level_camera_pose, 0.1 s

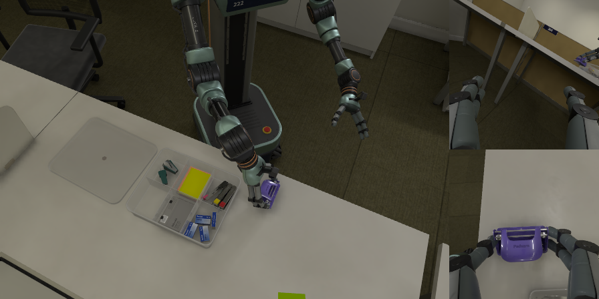R 141 959 452, 45 87 -21, -42 -1 -91, 78, tips 0 -52 145, 12 43 147, -12 43 147. L 491 1079 777, -14 14 -98, -90 -43 7, 126, tips 0 75 145, 12 -74 147, -12 -74 147. Camera 1756, 1 85 53, 100 -1 0
R535740363545587479458499409078t500500500i500500500m500500500 L623770444486514402410457507126t500500500i500500500m500500500

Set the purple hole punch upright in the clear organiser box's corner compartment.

R537741369545587479458500409063t500517499i500486499m500486499
